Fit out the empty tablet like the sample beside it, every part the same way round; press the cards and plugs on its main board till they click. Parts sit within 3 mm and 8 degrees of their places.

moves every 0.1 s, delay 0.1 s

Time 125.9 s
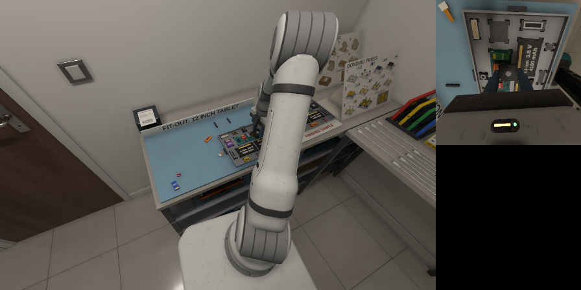C551 R552661401500600500552500414039e539534337 E483552

R534508530500508500500
R525509522501506499500
R516509514
R508506507
R503502502500501500500
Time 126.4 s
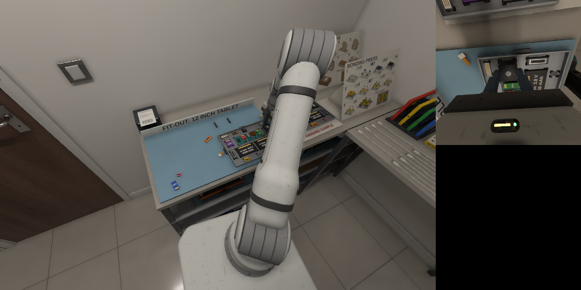C551 R566665413500600500543500410039e547543345 E483552

hold
hold
R499500500
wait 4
R499504500
R499508500
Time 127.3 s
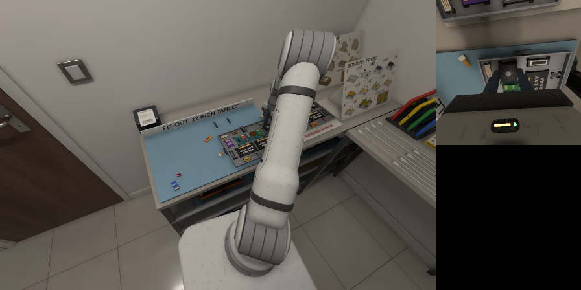C551 R566666413500600500542500409039e548544346 E483552

R499509500
R500506500
R500504499
R500504499
hold
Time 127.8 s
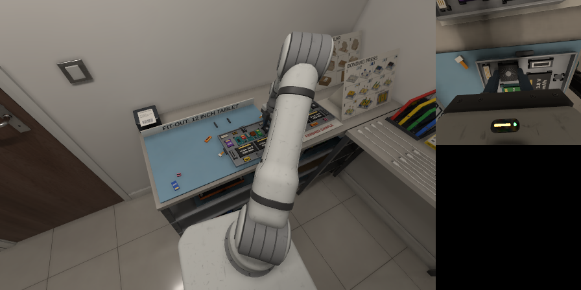C551 R566669413500600500542500409039e548546348 E483552

hold
R500499500
hold
hold
hold
